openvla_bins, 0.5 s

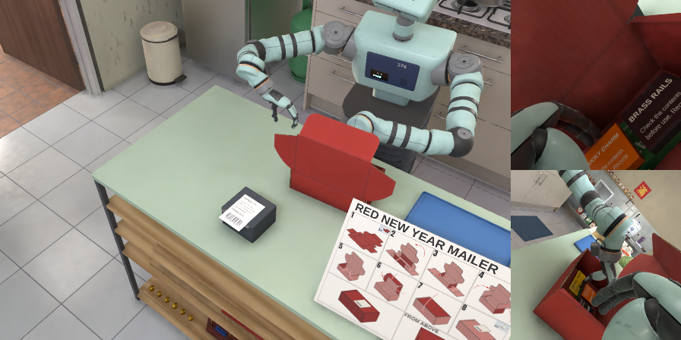R 96 -157 1491, 15 78 61, 78 28 -55, 60, tips 12 3 104, 18 75 105, 4 76 105. L 256 46 1454, -1 71 71, 52 -60 61, 53, tips 13 -6 104, 17 -72 105, 4 -72 105. Base. Camera 1102, 1 -70 -71

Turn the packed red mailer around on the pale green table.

152 166 118 139 109 133 121 129 141 128 128 119 128 128 121 128 131 108 112 128 131 130 134 128 123 128 128 132 128 128 132 128 128 128 128
